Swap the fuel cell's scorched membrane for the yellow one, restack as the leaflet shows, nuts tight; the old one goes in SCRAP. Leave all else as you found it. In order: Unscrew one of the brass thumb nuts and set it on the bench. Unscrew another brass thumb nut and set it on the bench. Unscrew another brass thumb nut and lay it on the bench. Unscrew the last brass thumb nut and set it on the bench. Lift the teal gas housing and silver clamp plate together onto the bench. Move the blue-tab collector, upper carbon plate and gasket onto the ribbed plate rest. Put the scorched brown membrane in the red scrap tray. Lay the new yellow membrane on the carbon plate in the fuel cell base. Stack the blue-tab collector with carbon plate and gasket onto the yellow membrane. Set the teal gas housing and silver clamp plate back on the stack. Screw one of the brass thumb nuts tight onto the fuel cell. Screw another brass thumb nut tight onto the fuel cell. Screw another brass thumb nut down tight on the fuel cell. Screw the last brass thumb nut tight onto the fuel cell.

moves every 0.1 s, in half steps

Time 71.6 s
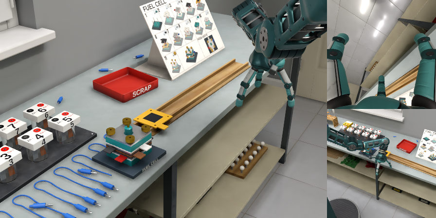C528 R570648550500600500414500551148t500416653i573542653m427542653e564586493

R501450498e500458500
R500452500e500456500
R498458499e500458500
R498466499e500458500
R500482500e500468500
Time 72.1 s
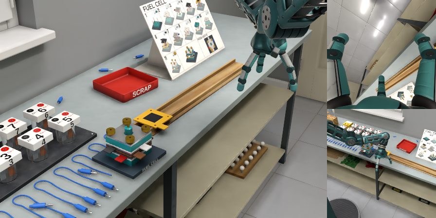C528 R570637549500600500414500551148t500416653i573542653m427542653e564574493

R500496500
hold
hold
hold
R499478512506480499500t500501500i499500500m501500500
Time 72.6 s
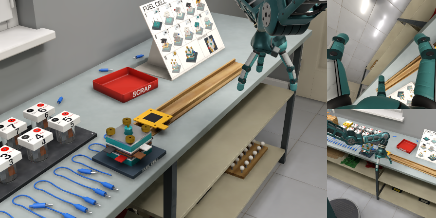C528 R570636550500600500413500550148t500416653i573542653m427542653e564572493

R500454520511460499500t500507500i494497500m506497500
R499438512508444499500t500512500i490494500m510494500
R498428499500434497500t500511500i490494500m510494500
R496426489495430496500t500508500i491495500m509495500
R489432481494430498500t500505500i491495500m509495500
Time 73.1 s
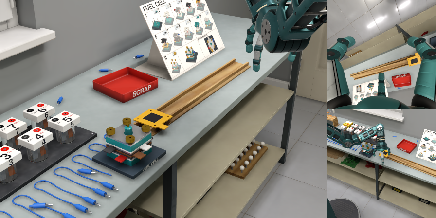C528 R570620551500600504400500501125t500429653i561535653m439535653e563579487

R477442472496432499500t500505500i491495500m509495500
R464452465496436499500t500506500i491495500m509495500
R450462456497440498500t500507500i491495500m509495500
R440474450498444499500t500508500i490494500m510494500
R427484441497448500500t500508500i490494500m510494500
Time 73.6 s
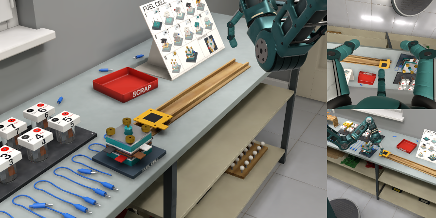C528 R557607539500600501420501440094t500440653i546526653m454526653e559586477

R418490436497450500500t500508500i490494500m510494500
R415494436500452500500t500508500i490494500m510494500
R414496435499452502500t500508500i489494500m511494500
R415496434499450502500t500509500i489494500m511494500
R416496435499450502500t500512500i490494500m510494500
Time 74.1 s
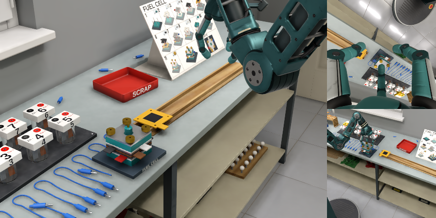C528 R533606521500600501456501410061t500453653i530518653m470518653e552592464

R415496436499452502500t500512500i495497500m505497500
R414494435499452502500t500513500i496498500m504498500
R414494435498452499500t500503499i497498499m503498499
R414496435498450499500t500512496i482490493m518490493
R414496435499450502500t500503500i499500500m501500500
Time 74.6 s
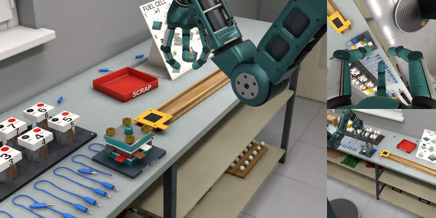C528 R512604505501600500497500400039t500467652i522513651m478513651e545593455

R416494435499452502500t500503501
R416494435499452502500t500501501i502501501m498501501
R417496438499452502500t500501500i504502501m496502501
R425496444499456502500t500501500
R439496455499466502500
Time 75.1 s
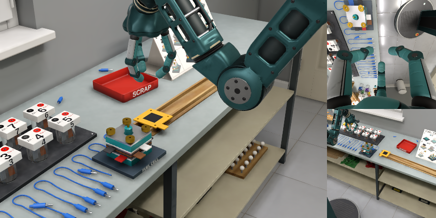C528 R489603488501600500541500409039t500471652i523513652m477513652e537592449

R465498473499482502500
R491500493499494502500
R502498501
hold
hold
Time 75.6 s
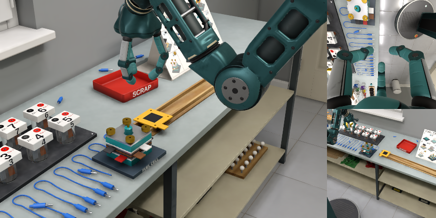C528 R485603485500600500549500413041t500471652i525514653m475514653e535591448

hold
B500500498
B500500493
B500500485
B500500477
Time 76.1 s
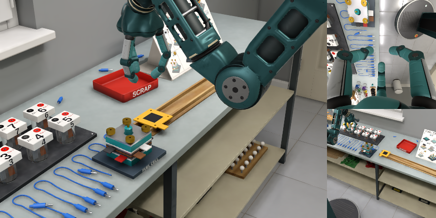C528 R486603487500600500547500412041t500471652i525514653m475514653e536591449

B500500469
R500500503 B500500462
B500500455
R502500501 B500500449
B500500443
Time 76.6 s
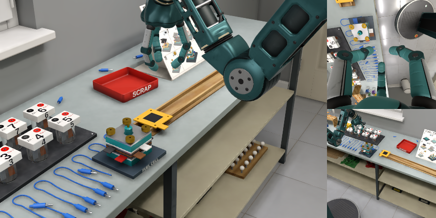C528 R500603504500600500531500405041t500471652i525514653m475514653e542591457

B500500438
B500500433
B500500429
B500500425
R502500501 B500500423
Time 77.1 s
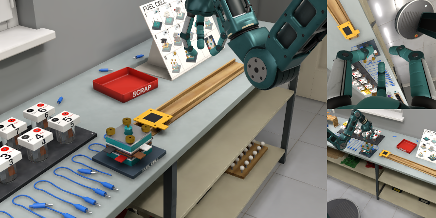C528 R526603525500600500504500400041t500471652i525514653m475514653e553591469

B500500421
B500500419
B500500417
B500500418
B500500419
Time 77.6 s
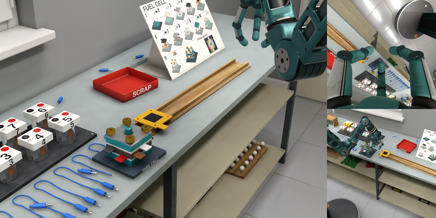C528 R562603540500600500474500404041t500471652i525514653m475514653e571591478

B500500420
B500500422
B500500425
B500500429
B500500434
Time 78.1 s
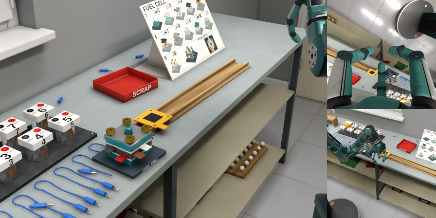C528 R598603543500600500447500415041t500471652i525514653m475514653e589591481

R498500501 B500500439
B500500444
B500500450
B500500456
B500500464
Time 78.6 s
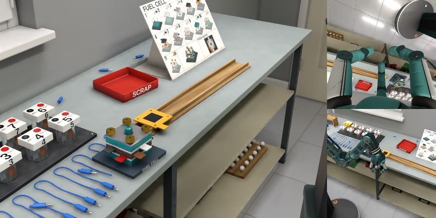C528 R620603540500600500433500426041t500471652i525514653m475514653e601591480

B500500471
R497500500 B500500478
B500500486
B500500494
R498500501 B506500499
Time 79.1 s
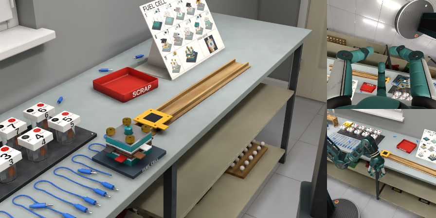C528 R629603537500600500427500431041t500471652i525514653m475514653e606591479

B519500501
B533500501
B545500501
B554500501
B559500501
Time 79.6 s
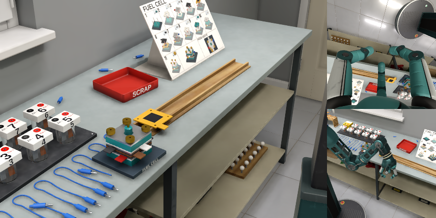C528 R635603559500600500428500431041t500471652i525514653m475514653e611591497

B557500501
B551500501
B542500500
B529500500
B513500500
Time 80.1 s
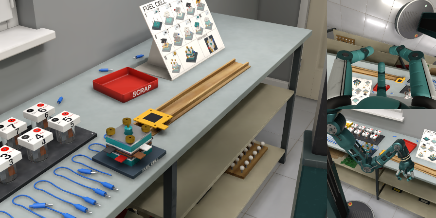C528 R641603581500600499428499431041t500471652i525514653m475514653e618591522

B503500503
B499500509
B499500518
B500500526
R499502506 B500500534
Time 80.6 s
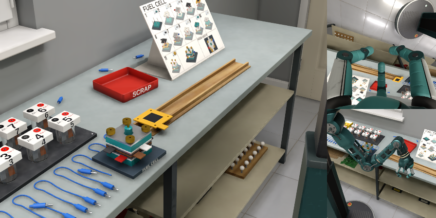C528 R634603583500600500432500427041t500471652i525514653m475514653e616591523

B500500542
R498500501 B500500549
B501500556
B500500561
R498500501 B500500566
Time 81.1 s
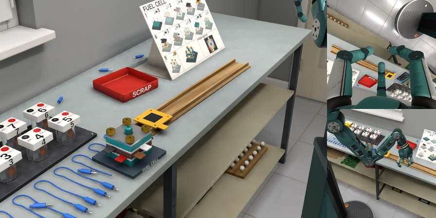C528 R611603586500600500447500415041t500471652i525514653m475514653e603591525

B500500571
B500500575
B500500577
B500500580
B500500582
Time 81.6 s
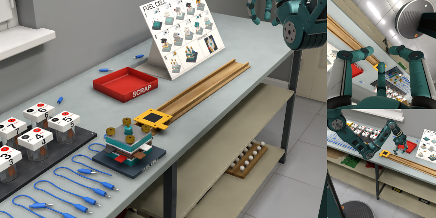C528 R571603583500600500476500403041t500471652i525514653m475514653e585591522

R500500498 B500500582
B500500581
R500500500 B500500579
B500500578
B500500575
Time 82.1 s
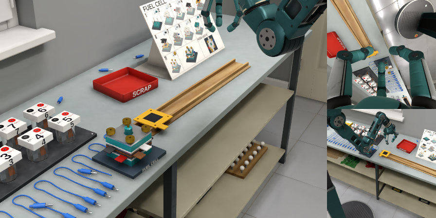C528 R536603567500600500507500400041t500471652i525514653m475514653e568591513

B500500571
B500500566
B500500560
B500500554
R502500501 B500500548
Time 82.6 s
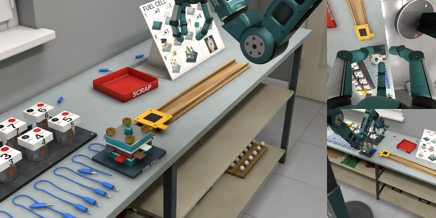C528 R515603550500600500528500404041t500471652i525514653m475514653e556591503

B500500542
R502500501 B500500534
B500500525
B500500517
R501500503 B500500509
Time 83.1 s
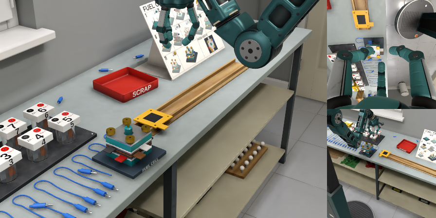C528 R505603539500600500539500408041t500471652i525514653m475514653e552591497

hold
hold
hold
hold
hold
R487524490500496500500
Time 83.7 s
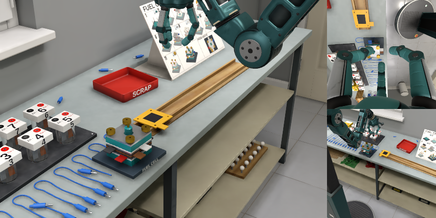C528 R505603539500600500540500408041t500471652i525514653m475514653e552591497

R475550480500492500500
R465570469500490500500
R457582464500488500500
R454588460502486501500
R454588460502486501500
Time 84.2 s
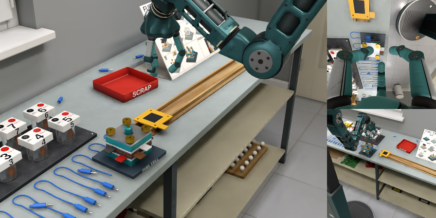C528 R495622531501600500549500413041t500471652i525514653m475514653e556595490

R455588463501488503500
R457588466499488502500
R472584478
R487572490502496501500
R498544496
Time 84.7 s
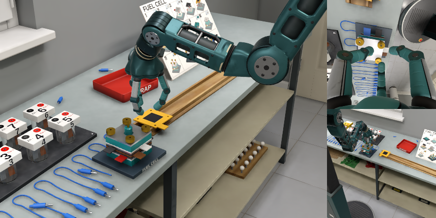C528 R486645523501600500556500417041t500471652i525514653m475514653e557596486

hold
hold
hold
R499486502
R499476502
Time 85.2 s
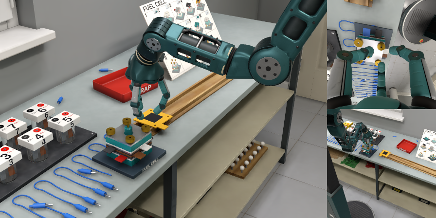C528 R486647523500600500556500417041t500471652i525514653m475514653e557596485

R500482500
hold
hold
hold
R500504500
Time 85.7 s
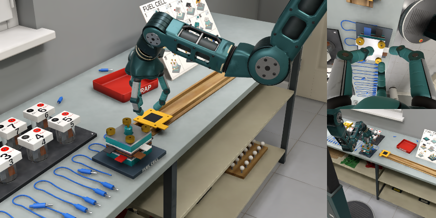C528 R486644523500600500556500417041t500471652i525514653m475514653e557596485

R500514500e500514500
R500524500e500526500
R500522500e500526500
R500510500e500514500
R500502500
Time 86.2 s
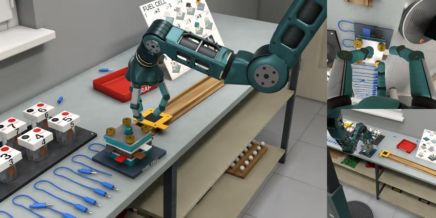C528 R486648523500600500556500417041t500471652i525514653m475514653e557600485

hold
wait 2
R500508500499526502500
R500514500499556502500
R499518502500574500500
R498522499500584500500
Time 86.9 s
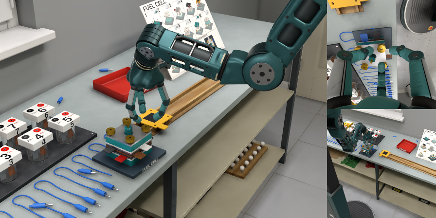C528 R486651523500600500524500403041t500471652i525514653m475514653e553599485

R498522499500584500500
R499518502500578500500
R499512502500570500500
R500508500500566500500
R498504499500578500500
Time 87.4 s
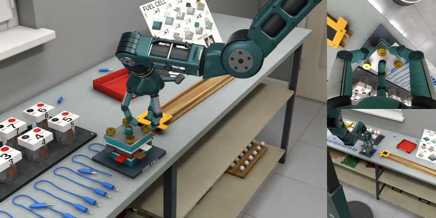C528 R486655523499600500454500411041t500471652i525514653m475514653e541592488

R498502499500594500500
R499500502498600499500
R499498502498600499500
R499498502500602500500
R502500501500598500500
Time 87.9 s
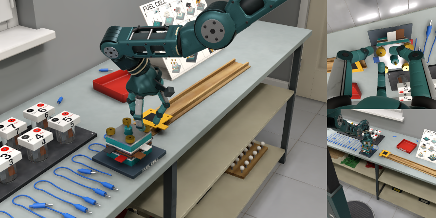C528 R486655523499600500401500484041t500471652i525514653m475514653e527578497

R502498501500584500500
R502498501500564500500
R502500501500536500500
R499500502500512500500
hold
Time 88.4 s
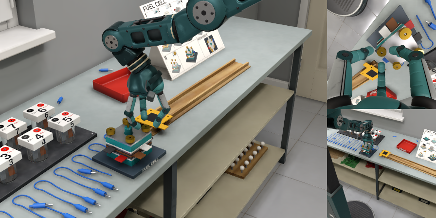C528 R486655523500600501406500533041t500471652i525514653m475514653e524571503

R500500500
hold
hold
R500516500501500503500t500502500i497499500m503499500
R501528498501500506500t500508500i493496500m507496500
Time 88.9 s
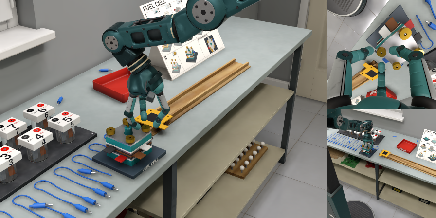C528 R486657523499600501405499533040t500471652i524514653m476514653e524570503

R501520498501500506500t500512500i489494500m511494500
R500508500501496503500t500504500i498499499m502499499
R500500500502478501500t500512494i483490491m517490491
R500498500501456498500t500527484i466480474m534480474
R500500500502434497500t500538473i456475457m544475457
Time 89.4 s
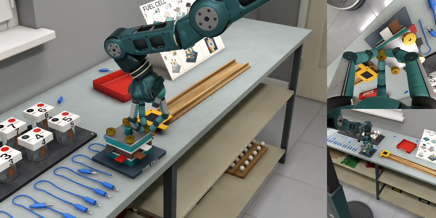C528 R486659523496600501402496521020t500482651i516509651m485509651e526574501

R500498500502422497500t500539470i455474451m545474451
R501498498501428498500t500540467i454473447m546474448
R501498498501444498500t500540468i454474448
R501498498501468498500
hold
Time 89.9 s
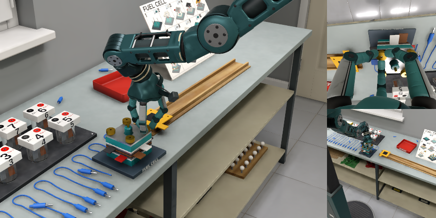C528 R486659523498600501408499461017t500484650i514508650m486508650e530581495

hold
hold
hold
R500498500500472500500
R500496500500442500500
R500496500501418498500
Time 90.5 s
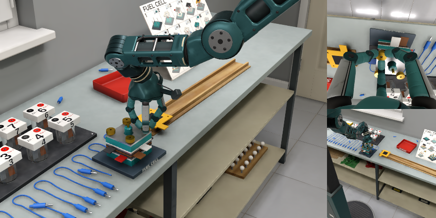C528 R486659523498600500418499442017t500483650i514508650m486508650e533585492

R498498499501402498500
R498498499501394498500
R498498499500392500500
R499500497500392500500
R499498497501390498500
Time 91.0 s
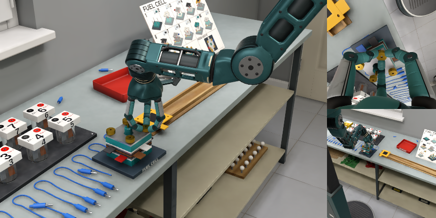C528 R486659523499600499492499400017t500484650i515508650m486508650e549597486

R501498498503390499500
R501498498502396501500
R501498498500412500500
R501498498500432500500
R500498500501460503500
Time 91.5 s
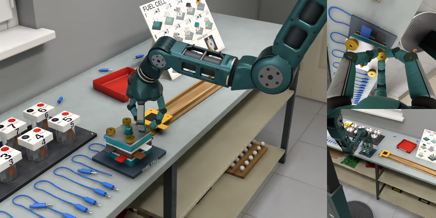C528 R486659523501600500578500438017t500484650i515508650m486508650e560601486

hold
R500498500500498500500
hold
hold
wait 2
R501496498
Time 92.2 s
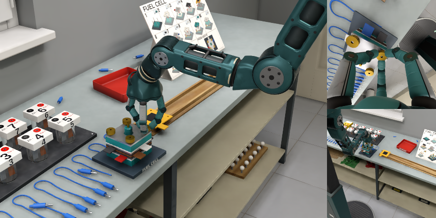C528 R486659523500600500582500443017t500484650i515508650m486508650e561602486

hold
hold
Rt500522487i471483479m529484479
Rt500499500i499500500m501500500
Ri501500500m499500500
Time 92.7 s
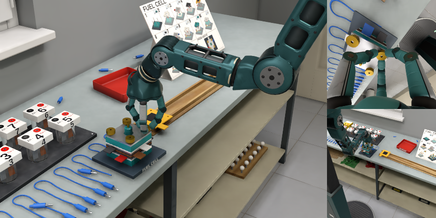C528 R486659523500600500582500443020t500481651i516509652m485509651e561602486

R501496498t500499500
R500490500500506500500t500499499i500500499m499500499
R500484500500516500500t500498499i501501499m499501499
R500482500500536500500t500493500i507504500m493504500
R503486499498558499500t500493501i507504501m492504501
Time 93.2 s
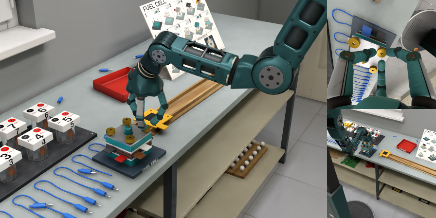C528 R486656523500600500569500427030t500476651i520512651m481511651e560601485

R501494498498582499500t500494502i506504502m493504502
R500500500501600498500i503502501
R497500501501608498500t500498501
R496498500500610500500
R497500501500610500500
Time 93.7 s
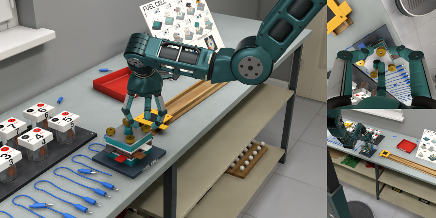C528 R486655523500600499479499402040t500472652i524514652m476514652e548596486

R500500500500608500500
R500498500501608498500
R499498502501610498500
R499500502500610500500
R499500502500610500500
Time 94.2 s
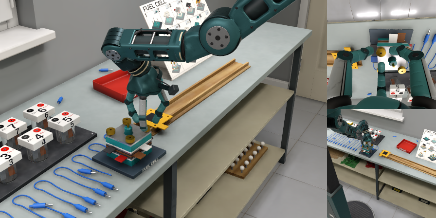C528 R486655523499600500405500468040t500472652i524514652m476514652e531582494

R500500500500608500500
R502498501500610500500
R503498502498610499500
R502498501500610500500
R501500503500610500500
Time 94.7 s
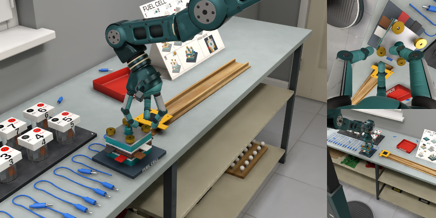C528 R486655523500600501425500566040t500472652i524514652m476514652e526572505

R502502501499608502500
R500500500499608502500
R503502499499608502500
R502502501500610500500
R501500498500610500500
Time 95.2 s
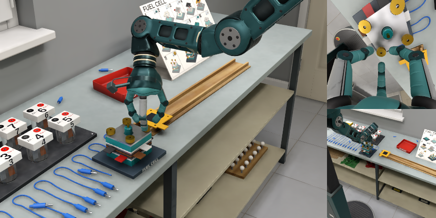C528 R486655523501600501519499598040t500472652i524514652m476514652e541587505

R501500498500610500500
R503500499499608502500
R501500498500610500500
R501500498500610500500
R501502498502608501500
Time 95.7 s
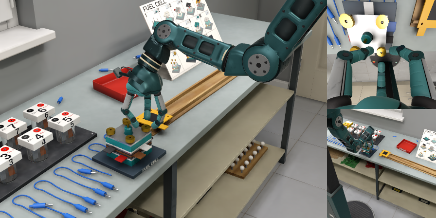C528 R486655523501600500590500543040t500472652i524514652m475514652e557598494

R501502498502606501500
R498500499502592501500
R498498499500570500500
R498500499500538500500
R500502500500512500500
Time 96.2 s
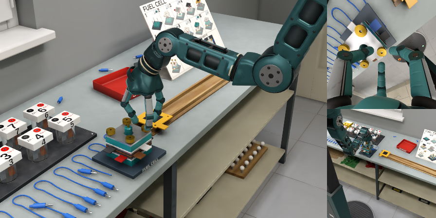C528 R486655523500600500596500471040t500472652i524514652m475514652e561602488

R500502500500502500500
R501500498
hold
R500502500t500502500i498499500m502499500
R500514500t500508500i493496500m507496500
